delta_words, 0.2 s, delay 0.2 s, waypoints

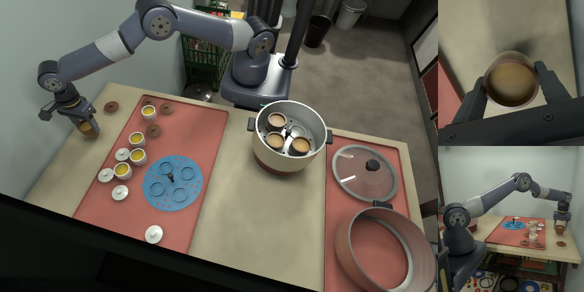R -469 684 488, -1 100 -8, -97 1 25, 60. Base. Camera 738, 1 86 52, 100 -1 0

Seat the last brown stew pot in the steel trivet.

R right 16 up 74 tipaway 0 close 10 B500500500
